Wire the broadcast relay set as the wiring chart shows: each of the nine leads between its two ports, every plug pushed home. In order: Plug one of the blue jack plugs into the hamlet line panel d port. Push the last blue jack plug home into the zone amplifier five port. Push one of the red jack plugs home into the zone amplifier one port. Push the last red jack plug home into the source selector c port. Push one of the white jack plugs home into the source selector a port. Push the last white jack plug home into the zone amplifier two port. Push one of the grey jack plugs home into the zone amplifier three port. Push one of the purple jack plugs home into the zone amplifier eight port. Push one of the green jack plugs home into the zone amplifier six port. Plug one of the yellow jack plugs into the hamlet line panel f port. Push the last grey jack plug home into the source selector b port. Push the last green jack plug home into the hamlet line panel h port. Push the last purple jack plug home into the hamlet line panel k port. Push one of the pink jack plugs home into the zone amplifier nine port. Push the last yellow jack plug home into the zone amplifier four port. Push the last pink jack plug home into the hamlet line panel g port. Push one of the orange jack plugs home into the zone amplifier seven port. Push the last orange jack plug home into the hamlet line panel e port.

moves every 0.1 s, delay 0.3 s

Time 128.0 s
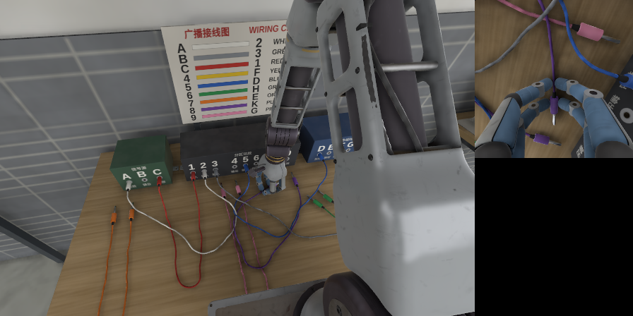C547 R526656362496600498446500584002t519491646i518509647m482514645r482486645e533503336 E490547

Rt500507499i500493499
Rt500505499i500495499r500498501
Rt500515492i500479489m500483493r500517493
Rt500526484i500464476m500467483r500533483
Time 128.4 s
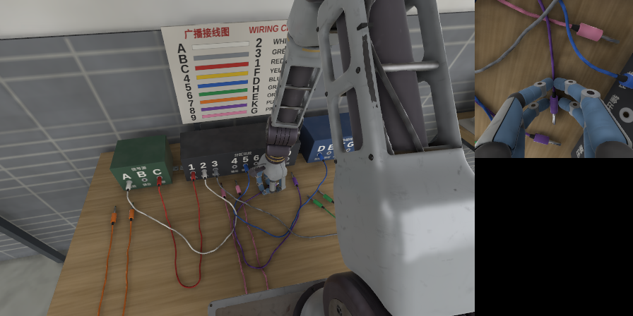C547 R526656362496600498446500584000t519493648i518507648m482515646r482485646e533502336 E490547

Rt500533477i500455464m500459473r500541473
hold
R501497500
R502485500m500462475
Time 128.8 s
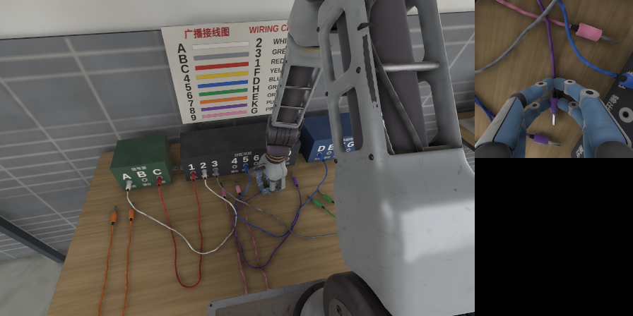C547 R526656362495600498446500584000t519495647i518506647m482512645r482488645e533503336 E490547

R505471500500499500500
R508463501500497500500
R509469501499493500500
R506483501499487500500
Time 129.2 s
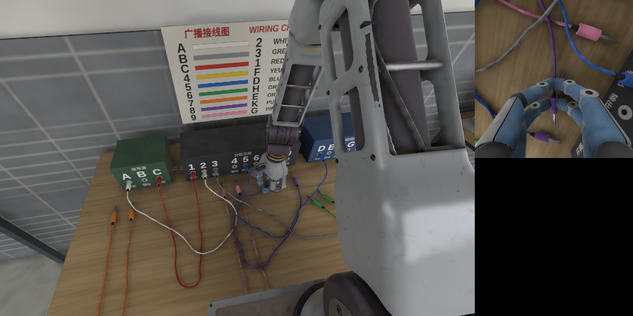C547 R526653362496600498446500584000t519497646i518506647m482511644r482489645e533500334 E490547

R504494502500483500500
R503498501500482500500
R503498501500482500500
R503498501500482500500
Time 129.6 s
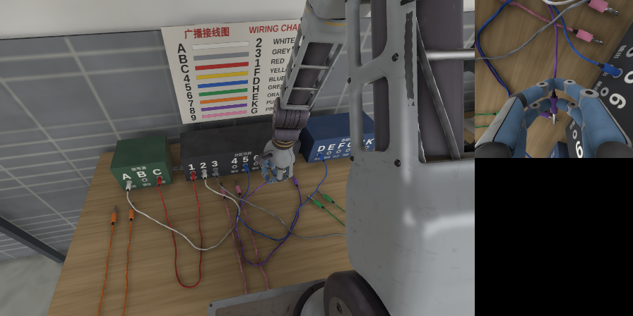C547 R529642362496600497438500578000t519497646i518506647m482511644r482489645e536492326 E490547

R504498501500482500500
R504499501499482500500
R504500501499482500500
R504501501500483500500
